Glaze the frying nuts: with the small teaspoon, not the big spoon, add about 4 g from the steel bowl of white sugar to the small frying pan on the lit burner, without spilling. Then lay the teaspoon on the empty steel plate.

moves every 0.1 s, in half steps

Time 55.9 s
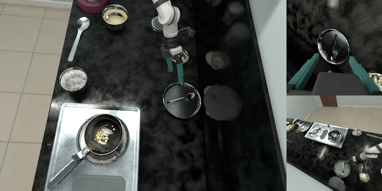C567 R551683348527587459470548582080

hold
hold
hold
hold
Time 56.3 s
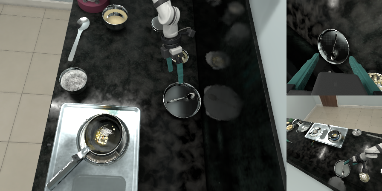C567 R551683348527587459470548582080

done
